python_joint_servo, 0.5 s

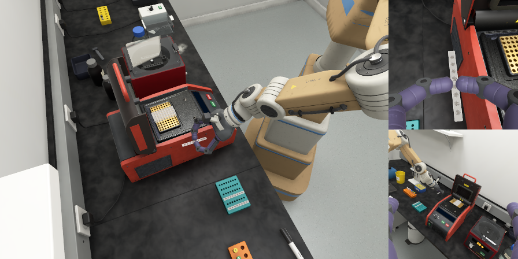R joints 127 74 -92 144 -16 17 -160, 260 -86 685, 19 96 -19, 97 -15 20, 126, tips 0 -74 146, 0 74 147. L joints 61 90 -106 107 -7 -39 -142, 357 614 232, 58 38 -72, 65 -75 13, 2, tips 0 11 131, 0 -8 131. Torso joints 752. Camera 202 936 878, 23 -48 -85, -91 -42 -1
right.servo_j([2.218, 1.297, -1.601, 2.511, -0.273, 0.304, -2.796])
right.gripper.move(0.126)
right.move_thumb(0.000, -0.074, 0.146)
right.move_index(0.000, 0.074, 0.147)
left.servo_j([1.060, 1.578, -1.851, 1.861, -0.117, -0.673, -2.486])
left.gripper.move(0.002)
left.move_thumb(0.000, 0.011, 0.131)
left.move_index(0.000, -0.008, 0.131)
torso.move(0.752)

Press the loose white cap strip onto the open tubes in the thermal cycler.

right.servo_j([2.220, 1.299, -1.599, 2.514, -0.274, 0.304, -2.793])
left.servo_j([1.184, 1.284, -1.808, 1.678, -0.364, -0.732, -2.239])
left.gripper.move(0.000)
left.move_thumb(0.000, 0.008, 0.128)
left.move_index(0.000, -0.004, 0.129)
